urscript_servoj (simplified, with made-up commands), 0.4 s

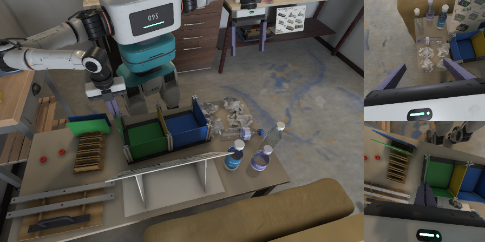R joints 103 72 -96 124 -83 93 66, 361 -307 993, 0 0 -100, 25 97 0, 3. L joints 108 79 -81 125 -85 87 -150, 429 311 1109, 42 -12 -90, -29 -96 0, 128. Torso joints 383. Base. Camera 939 -373 1616, -52 34 -79, 54 84 1
right: servoj([1.8014, 1.2613, -1.6713, 2.1696, -1.4471, 1.6302, 1.1595])
right: rq_move(249)
left: servoj([1.8904, 1.3814, -1.4190, 2.1731, -1.4783, 1.5266, -2.6214])
left: rq_move(0)
set_torso([0.383])
set_base([0.000, 0.000, 0.0000])

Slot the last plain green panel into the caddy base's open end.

right: servoj([1.7792, 1.2627, -1.6814, 2.1731, -1.4700, 1.6088, 1.1597])
right: rq_move(255)
set_base([0.000, 0.000, -0.0003])
